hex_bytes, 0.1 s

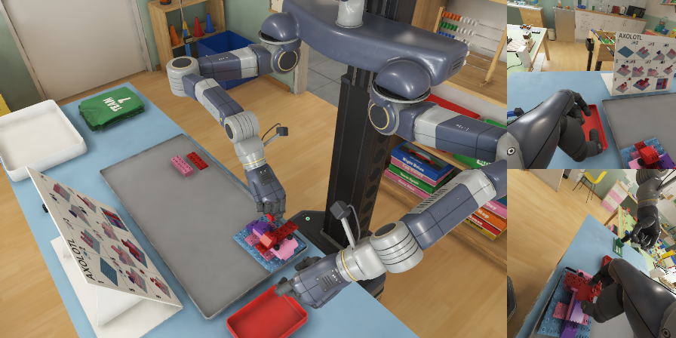R 18 752 674, -1 100 1, 51 1 -86, 15, tips 15 25 124, 16 66 125, 7 45 63, -10 42 56, -22 42 51. L 46 699 449, -40 73 56, 74 -10 66, 15, tips 17 -26 107, 17 -67 108, 6 -44 74, -10 -40 66, -22 -39 59. Base. Camera 1649, -3 67 74, 100 4 0

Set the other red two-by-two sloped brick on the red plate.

82C87980980E7FA78EFFF800800800800800800800800800800800800800800800800800800800800800D80800800800800800800800800800800800800800800800800800800
